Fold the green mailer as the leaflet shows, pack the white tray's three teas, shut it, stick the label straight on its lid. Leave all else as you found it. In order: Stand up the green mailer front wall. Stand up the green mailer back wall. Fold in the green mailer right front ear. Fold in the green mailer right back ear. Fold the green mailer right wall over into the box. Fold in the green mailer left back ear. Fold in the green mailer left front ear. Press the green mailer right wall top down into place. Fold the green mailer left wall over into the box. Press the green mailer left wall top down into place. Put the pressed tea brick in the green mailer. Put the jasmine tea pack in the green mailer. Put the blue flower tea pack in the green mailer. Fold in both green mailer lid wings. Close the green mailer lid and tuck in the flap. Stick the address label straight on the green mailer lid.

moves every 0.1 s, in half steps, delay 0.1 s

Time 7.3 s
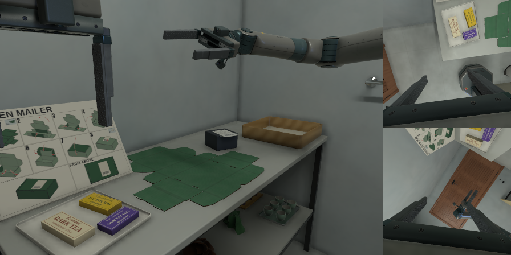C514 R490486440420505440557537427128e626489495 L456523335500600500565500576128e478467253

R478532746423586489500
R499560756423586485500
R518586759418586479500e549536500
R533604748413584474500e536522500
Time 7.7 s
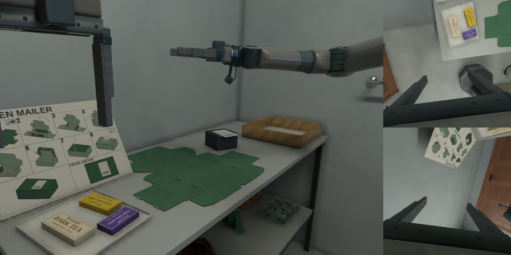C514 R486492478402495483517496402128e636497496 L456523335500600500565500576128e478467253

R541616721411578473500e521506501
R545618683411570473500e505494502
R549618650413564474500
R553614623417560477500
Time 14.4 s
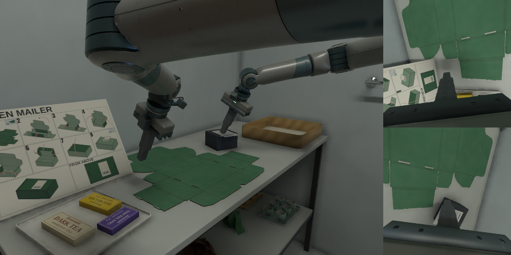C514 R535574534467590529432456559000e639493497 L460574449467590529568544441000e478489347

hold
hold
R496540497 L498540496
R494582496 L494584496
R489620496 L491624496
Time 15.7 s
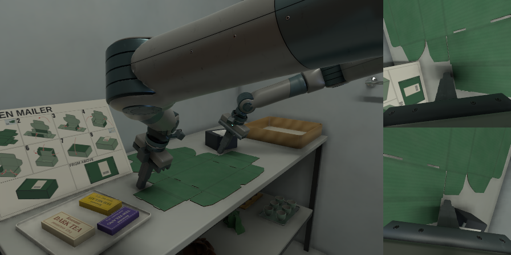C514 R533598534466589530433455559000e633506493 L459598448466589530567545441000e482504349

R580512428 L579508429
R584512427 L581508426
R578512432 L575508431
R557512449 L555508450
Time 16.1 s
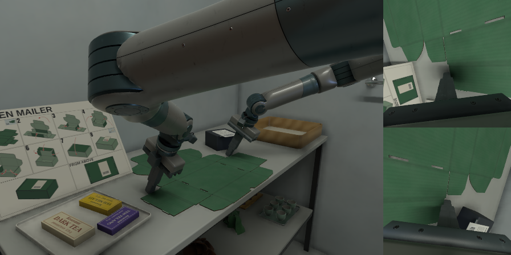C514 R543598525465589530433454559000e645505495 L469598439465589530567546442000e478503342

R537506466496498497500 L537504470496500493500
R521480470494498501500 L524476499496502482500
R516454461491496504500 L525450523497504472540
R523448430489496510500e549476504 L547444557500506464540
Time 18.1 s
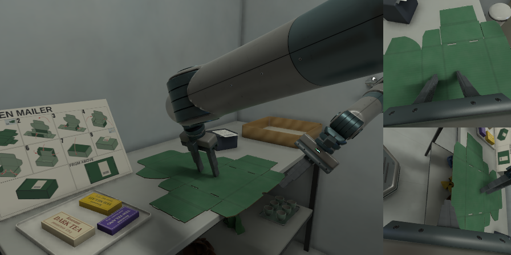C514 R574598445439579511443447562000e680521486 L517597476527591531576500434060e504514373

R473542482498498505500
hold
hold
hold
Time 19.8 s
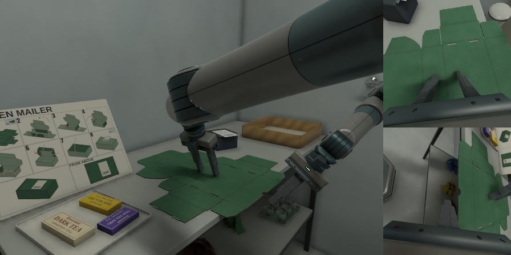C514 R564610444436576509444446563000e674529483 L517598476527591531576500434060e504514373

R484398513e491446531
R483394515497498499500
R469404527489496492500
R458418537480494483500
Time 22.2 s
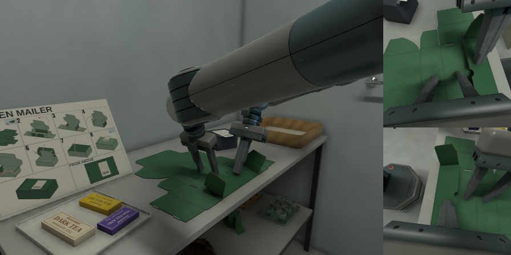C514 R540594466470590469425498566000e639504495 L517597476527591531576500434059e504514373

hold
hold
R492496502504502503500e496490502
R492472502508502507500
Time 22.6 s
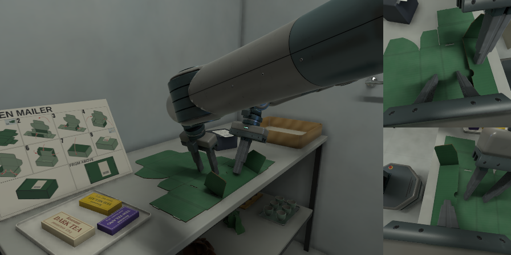C514 R540594466470590469425498566000e640504495 L517597476527591531576500434059e504514373

R510454488517506516500
R527442473522508522500
R539446462520504508500
R536450464512500487500
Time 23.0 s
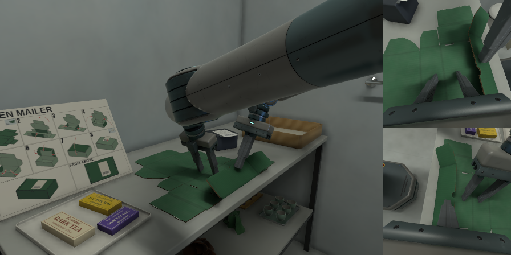C514 R542587464463590478428487568000e644500496 L517597476527591531576500434059e503514373

R526454471504496467500
R521456480502496459540
R528456497499496467540
R535456516499498480531
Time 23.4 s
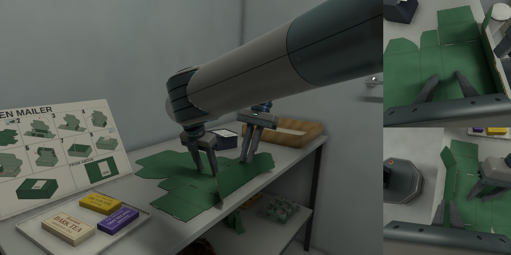C514 R547580460477595481426495567030e642494497 L517597476527591531576500434059e503514373

R532468520
hold
hold
hold
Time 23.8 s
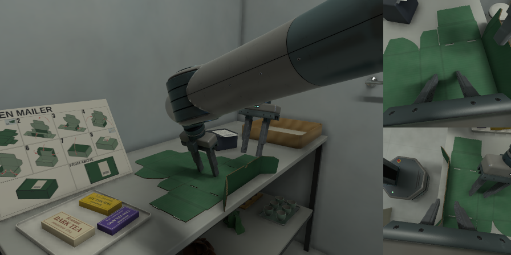C514 R551575462482596480425500566046e642490498 L517598476527591531576500434059e503514373

hold
hold
hold
R501500497
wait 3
R498528492505498506500
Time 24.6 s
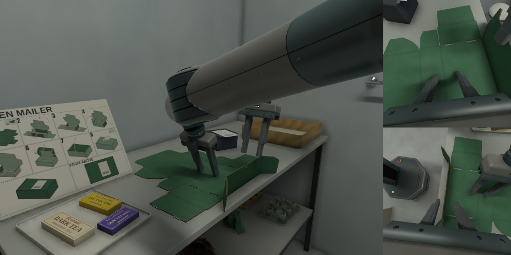C514 R551575462483596480425500566046e643490498 L517598476527591531576500434059e503514373

R495554485510498511500e498526496
R494578479513496513500e495540494
R494578479514496515500e494544492
R496558482e497534495
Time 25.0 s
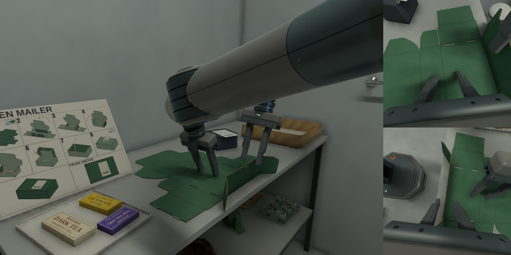C514 R551583460478596485424493565046e643493498 L517598476527591531576500434059e503514373

R497532490
R497512495502500504500
R499502498
hold
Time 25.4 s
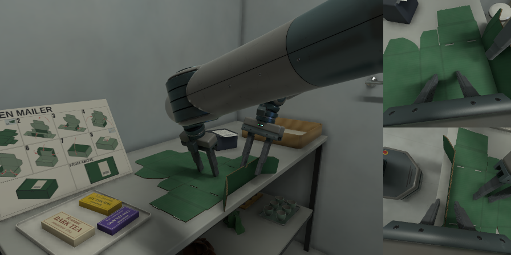C514 R550589459474596488424488564046e642497497 L517598476527591531576500434059e503514373

R500498500500500500460
R499498498500500500460
R499500498500500500465
hold
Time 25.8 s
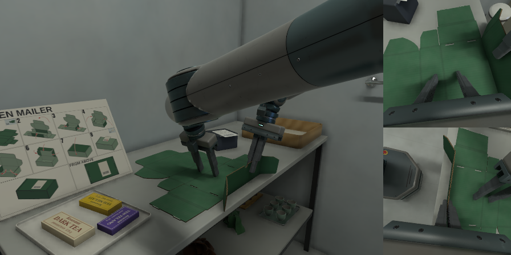C514 R550589459474596488424488564002e643497497 L517597476527591531576500434059e503514373

L504510494
L504470494
R504500496 L502428486499500498500
R527500482 L494402461498498487500e442456455
R556500465500502500500 L482402428498494474500e424468429
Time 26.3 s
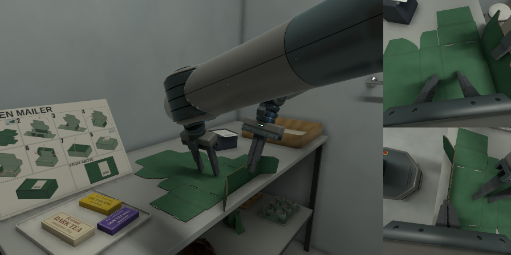C514 R550589459474596488424488564003e643497497 L517595476527591531575500434060e502513372

R577500448500504500500 L475424396496490462500e419494402
R582500436 L472442378496490453500e423516382
R579500429 L469454368495488451500
R574500425 L469460366495488449500
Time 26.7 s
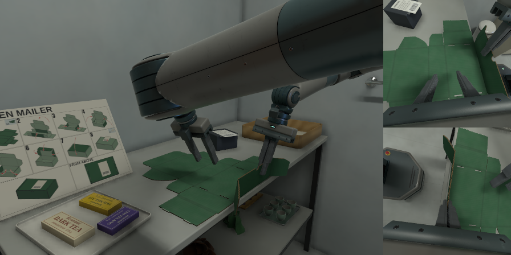C514 R560589453473596489425487565003e650498497 L514581463540586531577486438060e489509358

R573500423 L468460364495488449500
R571502427 L469460363495490449500
R554512446501500502500 L469460363496490448500e469534377
R531522469502500504500 L469462366496490448500e478530381
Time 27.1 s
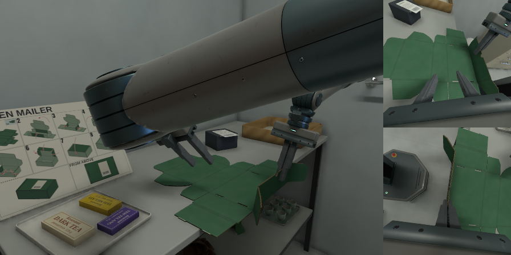C514 R573589440473596489426487565003e657502496 L509574440562571533574461445060e478516331

R513532487504500504500 L471472376495488446500
R503536496504498504500 L475490392494488447490
R498538501504500504500 L484532428495488449500
R495536503504500504500 L491568464495490451500
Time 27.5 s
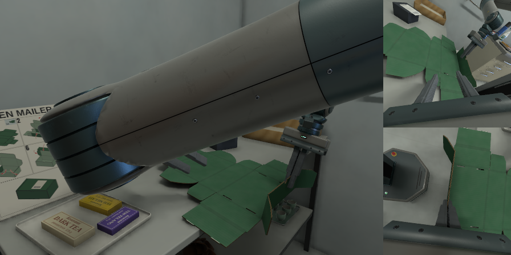C514 R575593438471595491426484565003e658505495 L504571422576554536564442450050e477520317

R494536505505500506500 L499568489498492465500
R493534508505500506500
R491534509505500506500 L502514499499498494500
R491530509505500506500e493516495
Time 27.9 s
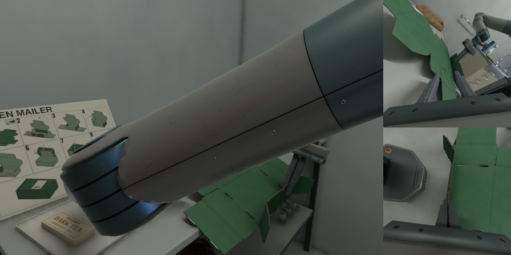C514 R574599438468594493426480564003e659509494 L503580418585537539552429454050e482530318

R487530511505500506500
R487528511505500506500
R488520508
hold
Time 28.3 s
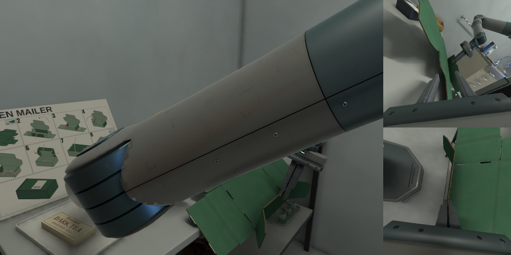C514 R572604440465593496427475564003e658512493 L503580418585537539552428454050e483531318

R498502501
hold
hold
L529506526496500497500e509504531
L558512554496500496500e520510553
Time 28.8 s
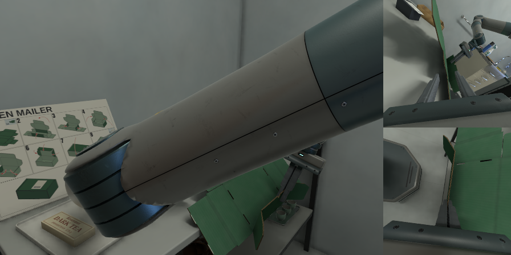C514 R572605441464593497427474564003e658513493 L503580418585537539552428454050e483531319

L583516577495500494500e530518572
L590514585496500496500e534520577
L590514587e536520576
L588510581e534516572
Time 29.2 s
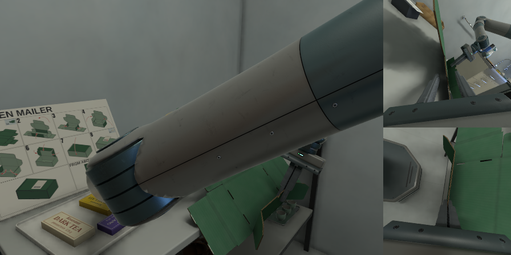C514 R572605441464593497427474564003e658513493 L514583428586535538550425456050e486533327

L565504559e526512552
hold
hold
hold
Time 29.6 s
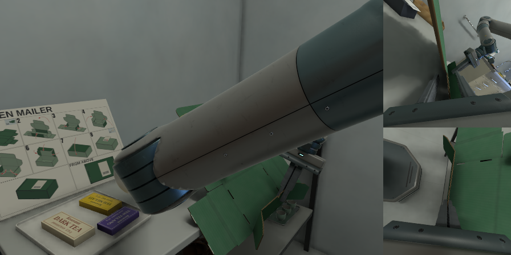C514 R572605441464593497427474564003e658513493 L525584439586535537550425456050e490535335

hold
L501498497500500500460
L501500497500500500460
L501498497500500500460
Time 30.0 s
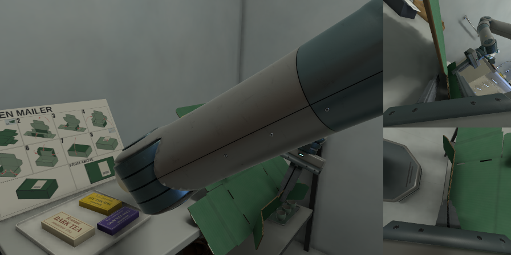C514 R572605441464593497427474564003e658513493 L525584439586535537550425456046e490535335

L501498497500500500485
hold
hold
R499500498500500500537
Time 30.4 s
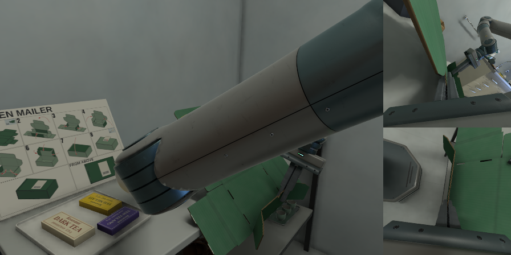C514 R572605441464593497427474564003e658513493 L525584439586535537550425457003e490535335

hold
hold
hold
R504492498
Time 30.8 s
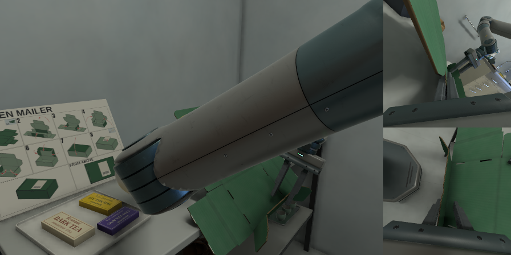C514 R572606441464593497427474564040e658513493 L525584439586536537550425457002e490535335

R513466498 L502498499
R525436501 L500498500503500501500
R534410501 L497502499510500511500
R537402502500502500500 L496506500521500523500
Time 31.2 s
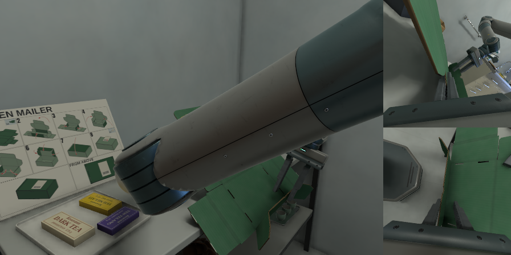C514 R574600441464593497427474564040e660511493 L525584440586535538550425457002e490535335

R526408503494512496500 L496510500527500531500
R515418504487526491500 L494514501531500536500
R503426505479536490500 L495518503532500538500
R500432509479540488500e500454509 L495522503533500539500e489502461
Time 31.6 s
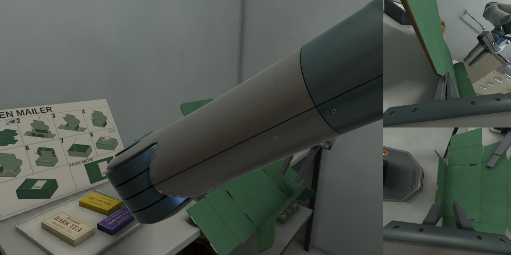C514 R578585442465594496432478570040e666503495 L525586440580542543560440447002e489535331

R497432508477542489500 L496524500534500541500e489502456
R502436508477542489500 L499524498534500541500
R515452508477542489500 L502526495534500541500
R531472509476542488460 L504526494533500539500
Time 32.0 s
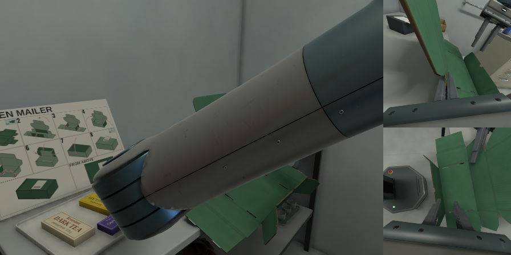C514 R578575444469595491450492586040e666496497 L524589440570550551570464439003e487536324

R547490510476542488500 L505522493531500540500
R556502510477542489500 L507514492530502538500
R564510511477542489500 L507508492522502529500
R565512510477542489500
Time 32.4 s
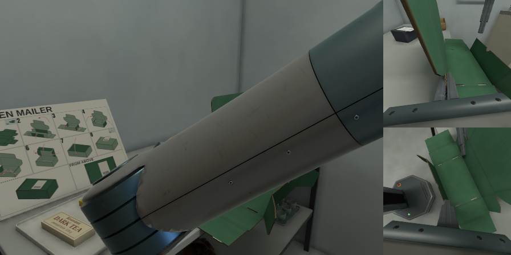C514 R585573446473595486471506596000e675493496 L525592440560553561575490435002e487538316

R566514512477542489500
R566514512477542489500 L501504497500500504500
R566514512477542489500
R565512510477542489500
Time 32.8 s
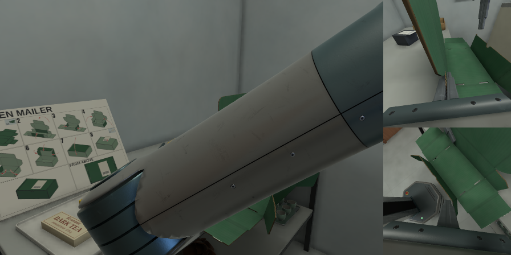C514 R595576448474594479495520598000e688491492 L525592439557553562575496434002e487538314

R567512509478542487500
R563512509479540488500
R546508506485528492500
R526504503491516496500
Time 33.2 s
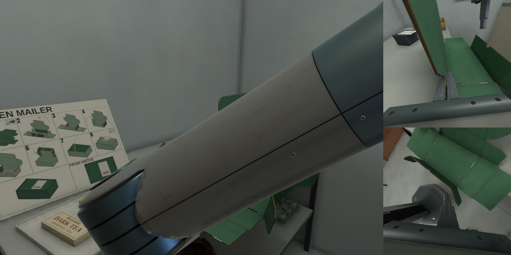C514 R606578449475593473519532593000e700489487 L525592440557553562575496434002e487538314

hold
hold
hold
hold
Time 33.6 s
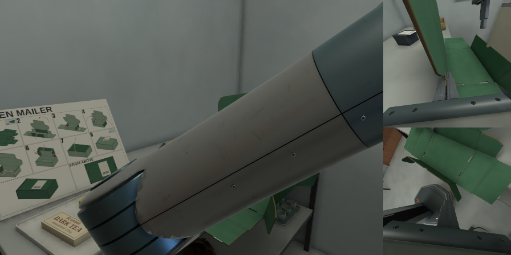C514 R608579450475593472523534591000e703488486 L525592440557553563575496434002e487538314

hold
hold
R500498496
hold
